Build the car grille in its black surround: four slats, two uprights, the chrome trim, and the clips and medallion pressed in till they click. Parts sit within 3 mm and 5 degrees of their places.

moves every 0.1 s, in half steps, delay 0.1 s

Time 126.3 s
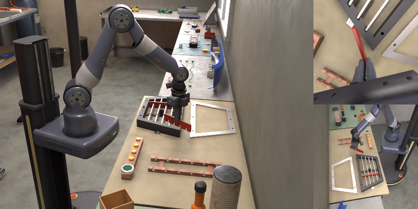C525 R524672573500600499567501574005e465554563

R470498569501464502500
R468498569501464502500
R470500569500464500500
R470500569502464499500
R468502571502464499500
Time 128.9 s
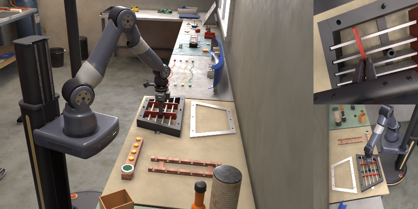C525 R507686614500600500515500599005e464559586

R497506499
hold
hold
R499500498500500500511
hold
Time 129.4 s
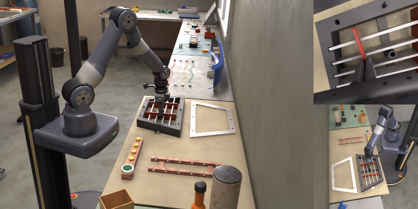C525 R507687614500600500515500599005e465560587

hold
hold
R499496498
R499488498
R500474500500500500531
R507460502500506500500
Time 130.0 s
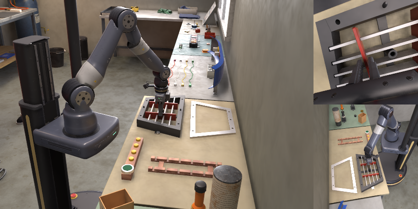C525 R507686614500600500515500599016e464560586

R518454503500514500500
R527464504500524500500
R532478507500534500500
R534486508500538500500
R536492507500538500500
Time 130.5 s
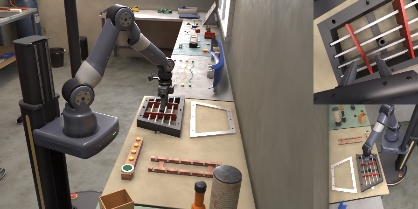C525 R513677615500600499532501595047e462558584

R536496507500538500500
R534498508501538497500
R534498508501540497500
R536498507500540500500
R536498507500538500500
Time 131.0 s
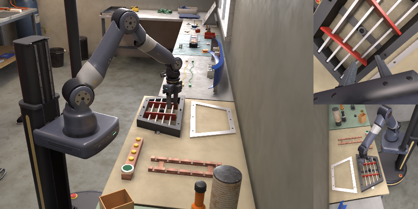C525 R523676618500600500564500577047e467562586

R536500507500538500500
R536500507500538500500
R534500508500538500500
R534502508499538498500
R534506508499538498500
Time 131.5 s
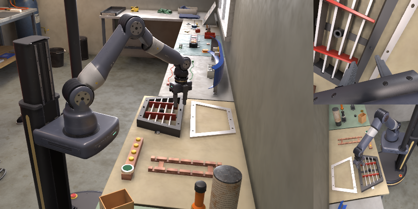C525 R533676620499600499587501548047e474567587

R534508508502538499500
R533510506502538499500
R532512507500538500500
R532516507500538500500
R532520507500536500500
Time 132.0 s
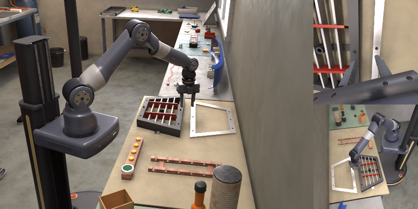C525 R543679623499600499599501510047e481576590

R529524505500534500500
R525526505499524498500
R520526504501514497500
R512518505
R505510503
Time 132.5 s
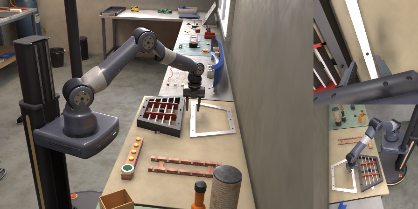C525 R550686624499600499599501487047e486583592

R500502500
hold
hold
hold
R498508501
R500518500
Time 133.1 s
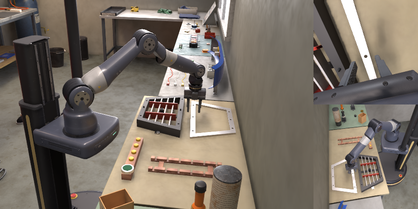C525 R551687625499600499599500487047e487585592

R499532498498500501500
R499540498
R498534501
R497524499
hold
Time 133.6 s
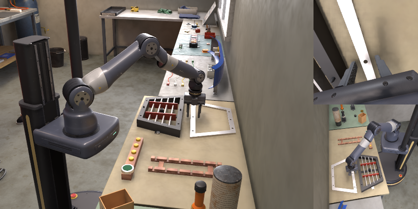C525 R551696625499600499599501487047e490590594

R499502498
hold
R497498499500500500460
R497498499500500500460
R497498499500500500460
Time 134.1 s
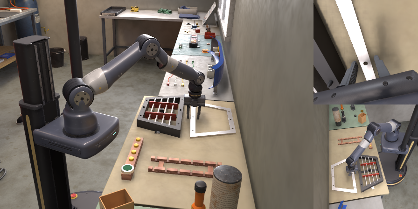C525 R551697625499600499599501487039e490590593

R500498500500500500466
hold
R497498499
hold
hold
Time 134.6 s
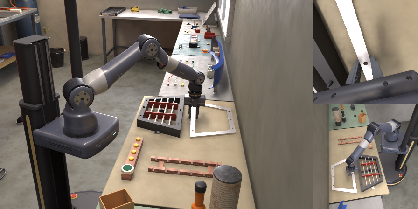C525 R551697625499600498599501487026e490591594

hold
R499488498
R499476498
R500456500
R496438501
R486426502
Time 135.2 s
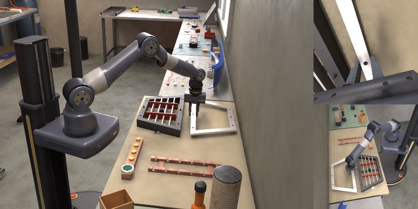C525 R551691625498600499599502487026e489588593

R475430502
R467450502
R465474501499496498500
R473490502499480498500
R484496501501464497500
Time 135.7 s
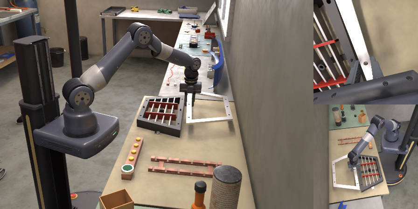C525 R544679625499600498600501490026e481577591

R492498501499456498500
R494498500499454498500
R494498500499454498500
R495498497499452498500
R496498499501452497500
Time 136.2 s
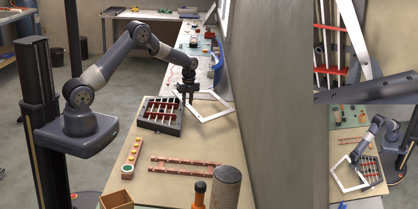C525 R542679626500600498594501534026e480575591

R496496499502452499500
R496496499500454500500
R496498499499454498500
R494498500501454497500
R494498500502452499500
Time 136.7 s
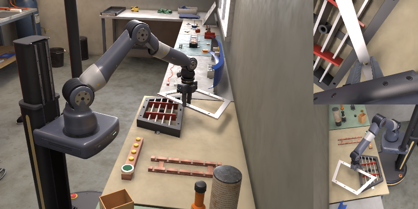C525 R541679626501600499569500572026e479574591

R496498499502452499500
R496498499501452497500
R494496500501452497500
R494498500500452500500
R494498500500452500500
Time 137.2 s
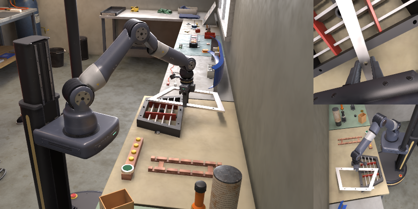C525 R540679626501600500529500596026e478573591

R494498500500452500500
R494498500502452499500
R496498499502452499500
R496498499502452499500
R494498500502454499500
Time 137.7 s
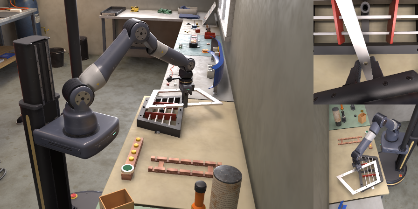C525 R539679626501600500481500598026e478573591

R494498500500454500500
R494498500501452502500
R494498500501452502500
R494498500502454499500
R494498500502454499500
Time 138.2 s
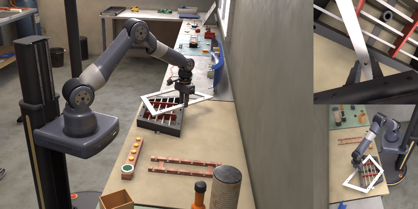C525 R538680626500600501439500580026e477573591

R494498500501452502500
R494498500501452502500
R496498499500452500500
R496498499500454500500
R494498500501454502500
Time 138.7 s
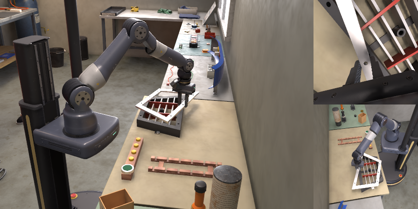C525 R537680626500600501410500543026e477572591

R492500501501460502500
R489500499500468500500
R489500499500480500500
R489500499
hold
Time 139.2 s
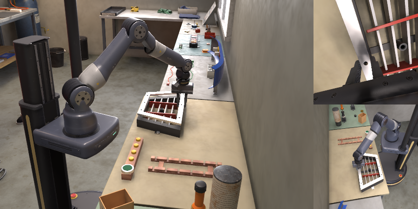C525 R535681627500600501401500515026e476572591

hold
R497498499501500502500
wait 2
R500498500501498502500
R501502502501498504500
R500508500
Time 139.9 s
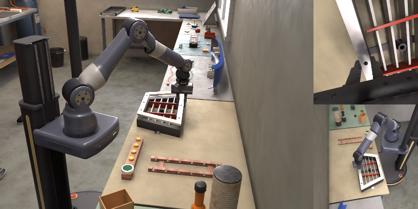C525 R534681627499600501401499514026e476572591

R497510499
R497510499
R497512499
R497512499
R497512499
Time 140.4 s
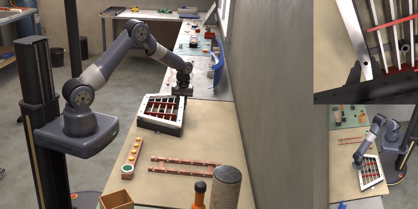C525 R534685627498600501401498514026e478574592

R500510500
R500506500
R500504500
hold
R500506500
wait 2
R500504500500500500511
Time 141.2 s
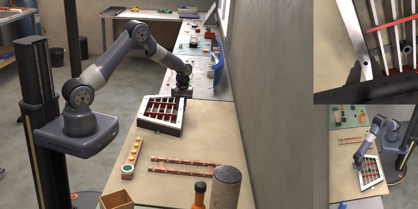C525 R534686627498600501401498514026e479575593

R500502500
R499492498
R497476497501500502503
R493462492
R489454485500500500500
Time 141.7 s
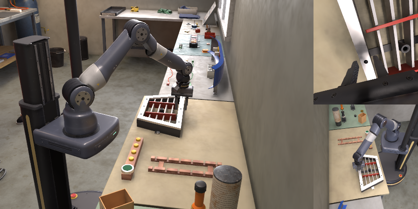C525 R534684627498600501401498514039e478574592

R474458466
R458470446
R446484429
R439492421
R436496418
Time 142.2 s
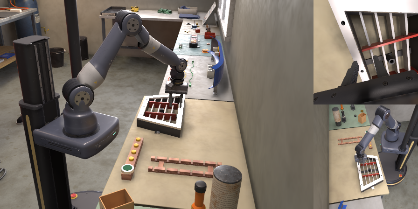C525 R523676612498600502401498514039e468561582

R435498416
R437500415
R437500415497500499500
R435500416
R436498418
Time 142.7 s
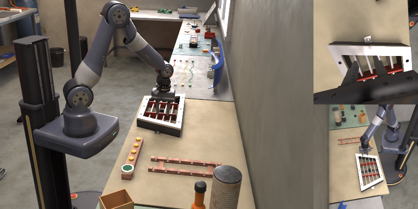C525 R507676591499600501401499514039e459552573

R438498417
R437500415
R437504415
R439508421
R449514432
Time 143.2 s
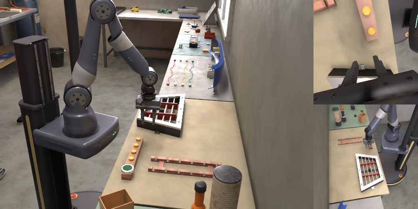C525 R490676569499600501401499514039e448546562

R458518442
R470518459
R479516475
R489512485
R495506491
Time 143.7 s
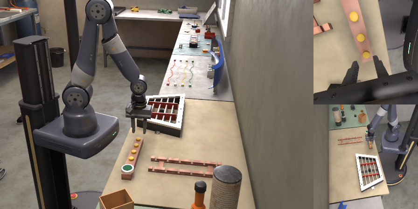C525 R481681558499600501401499514039e446545557

hold
R497500499
hold
hold
R500506500
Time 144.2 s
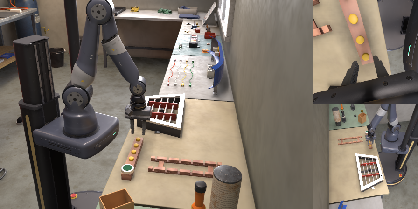C525 R480682557499600501401499514039e447546556

R500516500
R499526498
R497532499
R497528499
R500520500
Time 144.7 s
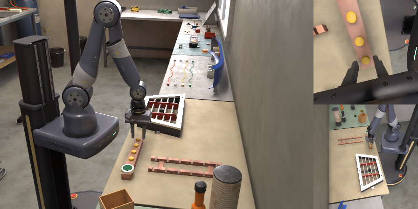C525 R480688557499600501401499514039e453548556

R500510500
hold
hold
R497498499499500498461
hold
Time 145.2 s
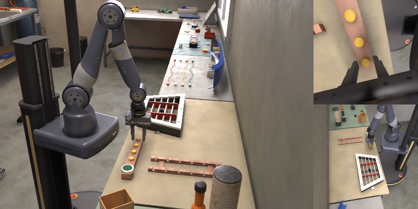C525 R480689557499600501401499514039e457550557

hold
hold
hold
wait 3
R499490498
R499478498
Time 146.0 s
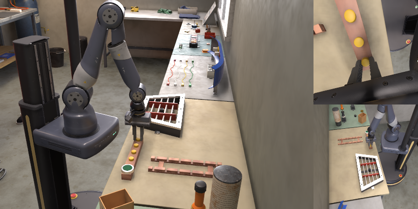C525 R480689557500600500401499514020e457550557

R500460500
R501444502
R507436515
R516434531
R529450552
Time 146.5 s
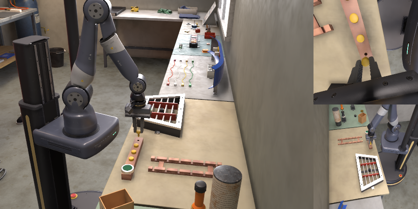C525 R481678558500600500401500514020e442544557

R540468573
R547486586
R551496593
R552500597
R552502597
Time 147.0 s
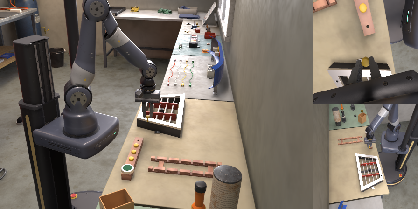C525 R492670578499600500401499514020e443545564

R551500593
R551500595
R551500595
R551500595
R551500593
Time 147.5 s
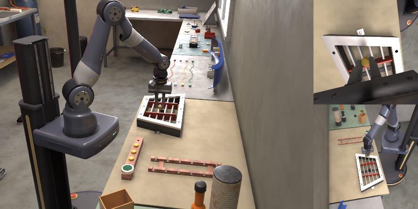C525 R507670605499600500401499514020e455551576

R551498593
R551498593
R551500593500502500500
R551500593
R551498593
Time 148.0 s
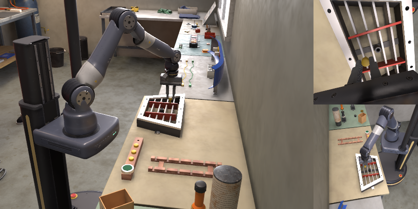C525 R521670631499600499401499515020e466563591

R551502593
R550506591
R543512581
R537516568
R526516548
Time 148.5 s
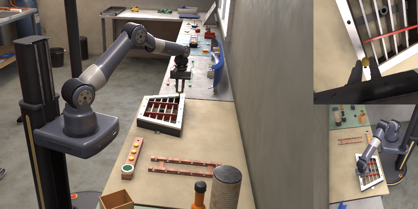C525 R535672655499600499401499515020e476581605

R518514530
R509510516
R502506508
hold
R500498500
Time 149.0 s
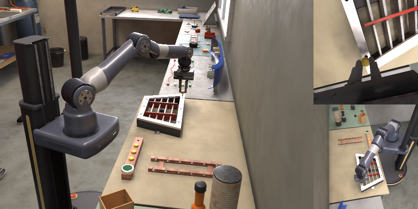C525 R540676664499600499401499515020e479592610

hold
hold
R497504499
R497510499
R497514499502500499500
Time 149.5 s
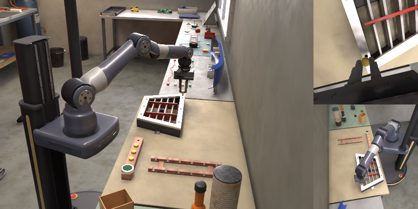C525 R540676664499600499401499515020e479593611

R497516499
R497518499
R497520499
R499518498
R499514498
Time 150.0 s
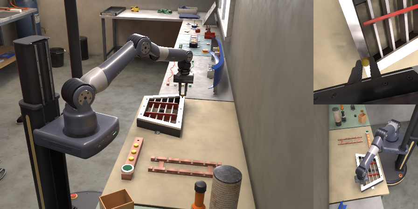C525 R540681664499600500401499515020e480594611

R499508498
R499504498
hold
R497504499
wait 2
R499504498500500500510
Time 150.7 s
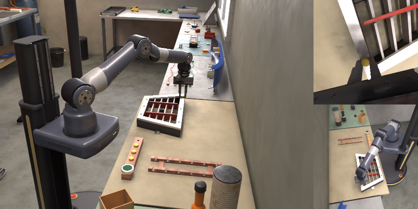C525 R540683664500600500401500515020e480595611

R499504498500500500508
hold
hold
R497490499
R497478499
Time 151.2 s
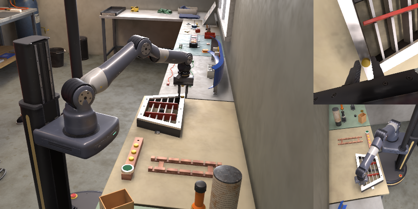C525 R540684664499600500401499515028e480595611

R497476499
R498484501
hold
R499498498
R499500498500500500472
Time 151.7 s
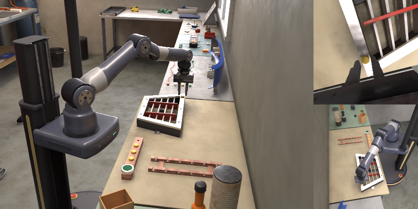C525 R540680664499600500401499515028e480594611

hold
hold
hold
hold
hold
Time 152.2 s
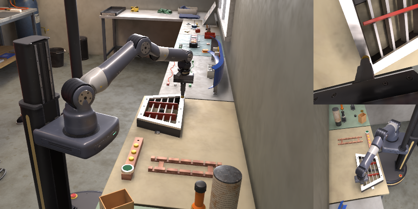C525 R540680664499600500401499515000e480594611

hold
R499504498
R499510498
R497508499
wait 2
R497516499
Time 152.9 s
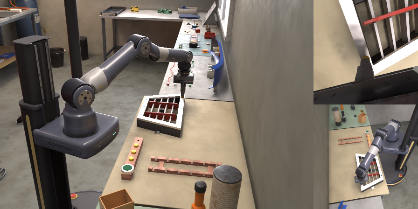C525 R540682664500600500401500515000e480594611

R497528499
R497538499
R497546499
R497548499
hold
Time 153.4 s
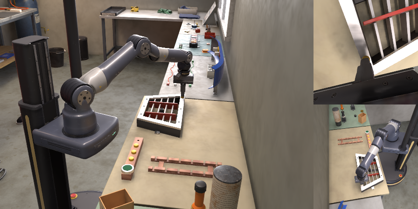C525 R540682664500600501401500515000e480595611

hold
R497534499
R497520499
R497510499
R497498499500500500539
R497488499
